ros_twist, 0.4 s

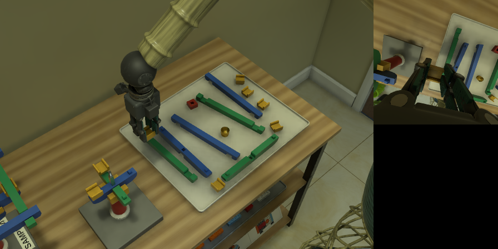R 783 -7 217, 0 0 -100, -48 -88 0, 31. Base. Camera 420 650 1147, 22 -59 -78, -94 -34 0

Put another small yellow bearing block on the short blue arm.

twist: {linear: {x: -0.006, y: 0.201, z: 0.081}, angular: {x: 0.00, y: -0.01, z: -0.06}}
gripper: {position: 0.022}
cmd_vel: {linear: {x: 0.000, y: 0.000}, angular: {z: 0.000}}
